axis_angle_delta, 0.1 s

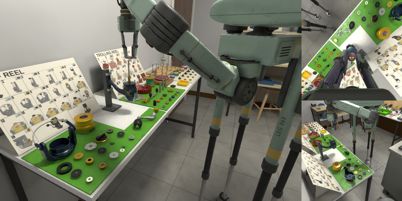R 476 -355 305, 0 0 -100, 98 -20 0, 23. Base. Camera 791 367 431, -46 -79 -41, -87 50 1

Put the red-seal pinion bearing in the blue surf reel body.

position: 0.0 -0.3 0.0; gripper: 1.8
base: 0.0 0.0 0.0
